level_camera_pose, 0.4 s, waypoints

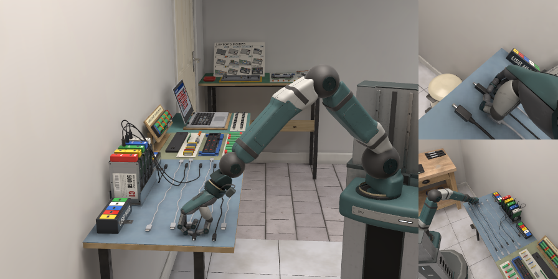R -59 686 1297, 0 98 -19, -100 0 0, 0, tips 18 36 106, 19 57 108, 6 44 75. Base. Camera 681, -1 29 96, 100 2 0
R485671574500598481400500500000t500500500i500500500m500500500 B500500500

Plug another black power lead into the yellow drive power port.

R485672574500598481400500501000t500502498i501496498m500500498
